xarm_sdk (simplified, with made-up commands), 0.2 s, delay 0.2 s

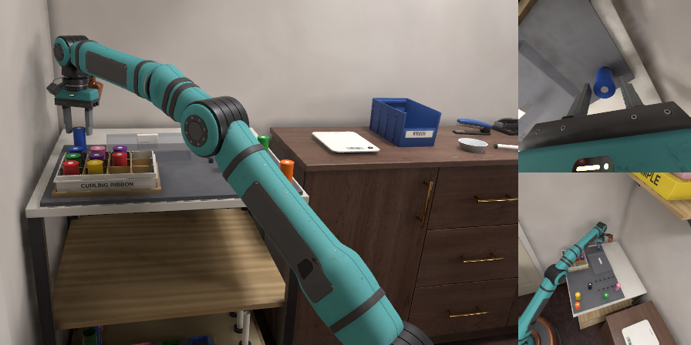R 1001 385 73, 0 1 -100, 61 79 0, 50. Camera -419 592 481, 81 -47 -35, -48 -88 6
arm.set_servo_cartesian([1000.8, 385.0, 72.8, 179.8, -0.2, 142.6])
arm.set_gripper_position(388)

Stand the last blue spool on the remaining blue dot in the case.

arm.set_servo_cartesian([1000.2, 385.0, 72.3, 179.8, -0.2, 142.6])
arm.set_gripper_position(218)
